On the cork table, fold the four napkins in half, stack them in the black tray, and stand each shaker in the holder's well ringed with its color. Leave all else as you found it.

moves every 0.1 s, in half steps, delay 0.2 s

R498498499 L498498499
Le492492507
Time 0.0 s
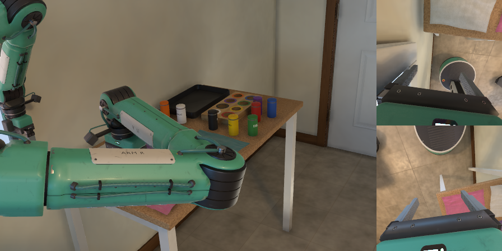C526 R447642477500600500423500564110e501597402 L350650544501600500576500436110e392527496

L498500499e476476520
Le464468526
Le471474520
hold
L499498497
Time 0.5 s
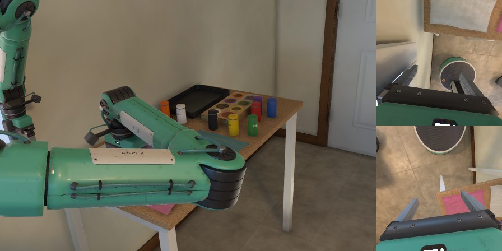C526 R447642477500600500423500564110e501597402 L350650544501600500577500436110e386521500

hold
hold
hold
B500499501
B501494505
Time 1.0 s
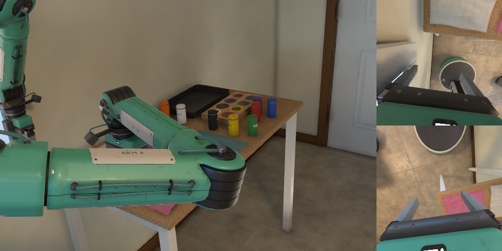C526 R447642477500600500423500564110e501597402 L350650544501600500577500436110e385521501

B502486512
B504478521
B506470528
B507463534
B508456540
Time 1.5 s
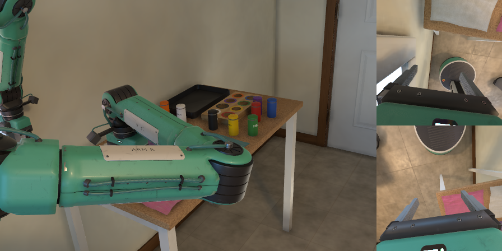C526 R450642478500600500419500559110e508597406 L349650539501600500580499440110e387521498

B510450546
B512444552
B513439557
B514436559
B514433562
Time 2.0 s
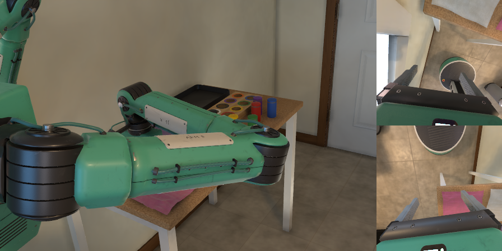C526 R460642482500600500410500544110e530597422 L350650525501600500589499455110e394521491

B515430565
B515430565
B516429566
B516431565
B515432564
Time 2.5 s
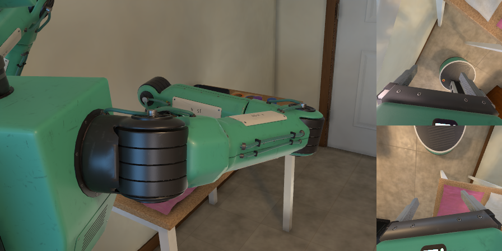C526 R472642490500600500402500522110e553597448 L355650506501600501597500478110e406521483

B514434561
B513438558
B512443553
B511448548
B509454542
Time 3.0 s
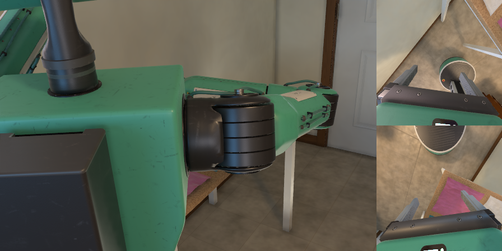C526 R481642502500600500400500498110e569597478 L364650488500600501600500502110e418521479

B508460537
B506467530
B504476523
B503483516
B502491508
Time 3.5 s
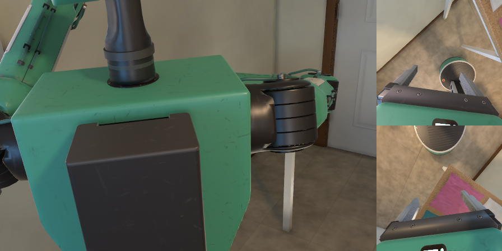C526 R484642507500600500401500487110e575597496 L370650482500600501599500513110e425521478

hold
hold
hold
hold
hold
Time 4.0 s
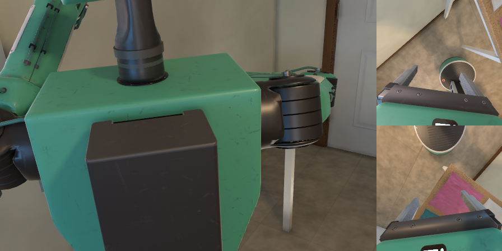C526 R484642508500600500401500485110e576597498 L370650481500600501599500514110e426521478

hold
B502495505
B505488512
B508479521
B511472529
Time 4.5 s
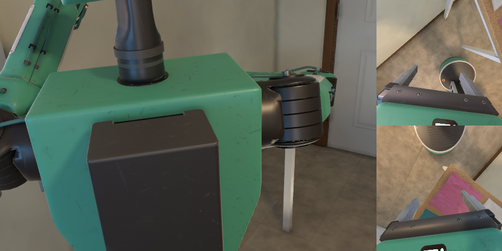C526 R484642510500600500401500483110e576597501 L370650479501600501599499516110e426521478

B514464536
B518457543
B520451549
B523446556
B525442560
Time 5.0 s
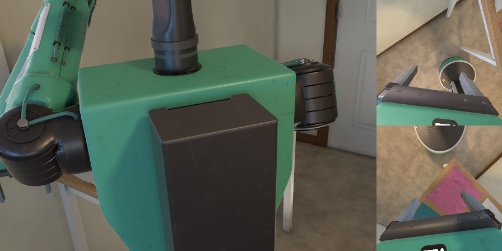C526 R485642520500600500405500470110e577597525 L376650475500600501596499529110e432521482

B527439563
B528436565
B529435567
B529435568
B528435568
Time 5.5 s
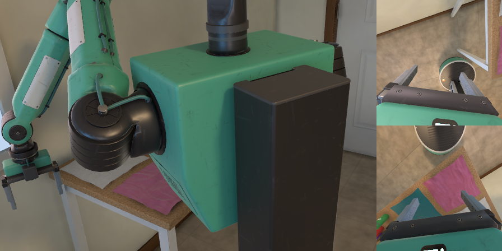C526 R482642539500600500414500449110e571597565 L387650470500600501586500551110e439521489

B527437564
B526439561
B524443558
B522448554
B520454548
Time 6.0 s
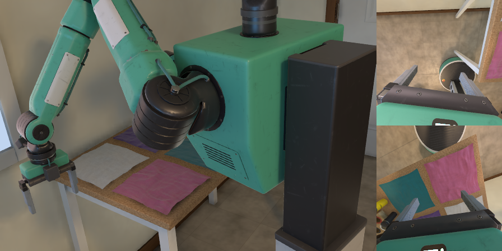C526 R475642557500600500429500430110e555597602 L399650467500600501572500570110e445521498

B517459542
B514466534
B511473527
B507482519
B503490511
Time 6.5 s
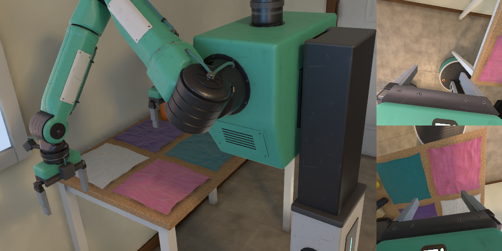C526 R468642567500600500440500420110e541597623 L406650467500600501561500579110e447521504

hold
hold
hold
hold
hold
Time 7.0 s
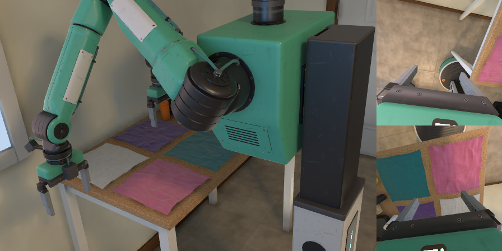C526 R467642567500600500441500419110e539597625 L407650466500600501559500581110e448521504

hold
R501498498498502499500
R500496500496504500500
R499494502493508501500
R498494505488512501500e516512503
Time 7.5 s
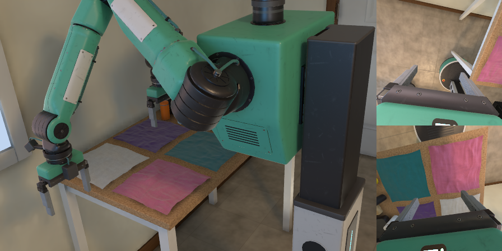C526 R467642568500600498440498420110e539597626 L407650466500600501559500580110e448521504

R497494507486514502500
R497492512481518503500e528524502
R496488514477522503500e536526503
R494486513470528504500e540526503
R494482508463534503500e544524504
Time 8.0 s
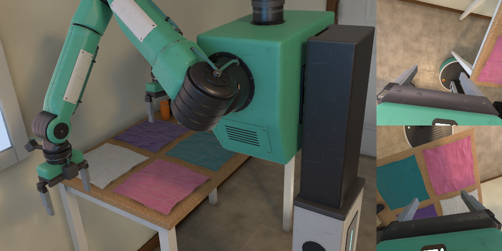C526 R466640570497599483429486431110e546601627 L407650466500600501559500580110e448521504

R497476497453538501500e546528501
R496472479449538497500e540528498
R497466457444536492500e530526496
R497460439441534489500e520524494
R495454428439532484500e513518495
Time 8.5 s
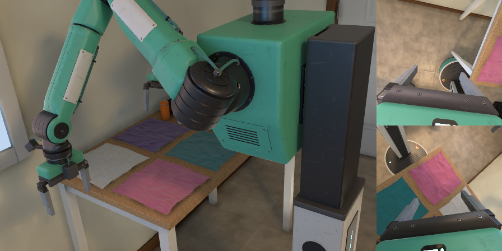C526 R465634567487583446411466469110e557608627 L407650466500600501559500580110e448521504

R497446420436530478500e508520493
R496438417432528471500e502524490
R495428419429526464500e498520490
R492424426427524456500e495518491
R487420435424524449500e496520489
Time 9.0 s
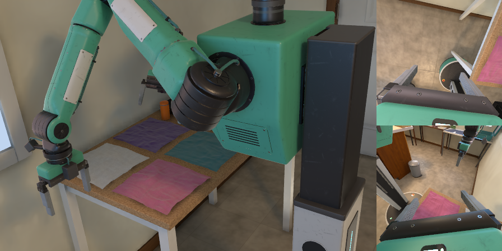C526 R463617545482538409402489515110e560613625 L407650466500600501559500580110e448521504

R484416447422524443500e497524488
R478420462421520436500e497524488
R469426475420516429500e495524487
R460436491419514422500e495524487
R455452502419512417500e498524486
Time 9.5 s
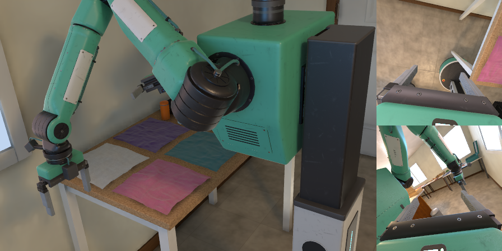C526 R457596535469484406421559516110e559618623 L407650466500600501559500580110e448521504

R449470510419508413500e498526486
R445490515419504411500e496524485
R444514517419500407500e497524483
R443536514421498403500e498524484
R446560508424498400500e496522485
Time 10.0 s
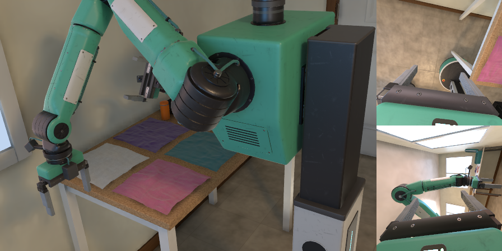C526 R442593539438462431492590457110e558624619 L407650466500600501559500580110e448521504

R449582501430500396500e492516488
R461602494445504398500
R475608487465506407500e486502496
R489606486488506420500e482494501
R502598490506504433500e480486504
